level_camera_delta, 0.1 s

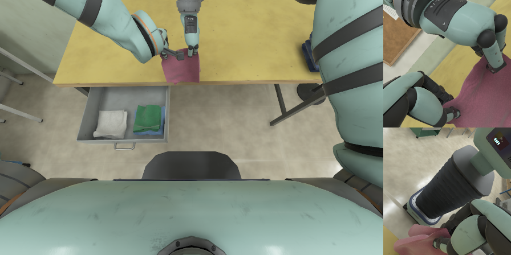R 5 347 391, 0 98 21, 0 21 -98, 0, tips 14 25 104, 17 36 103, 3 37 105. L -92 346 390, 0 98 21, 0 21 -98, 0, tips 14 -29 104, 18 -39 105, 4 -36 104. Base. Head 0 63. Camera 1321, 0 95 32, 100 0 0

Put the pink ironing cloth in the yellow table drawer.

R498499498500500500500t503530486i497481488m502490493 L498499498500500500500t503468483i495523486m501509494 B496560500 E500499
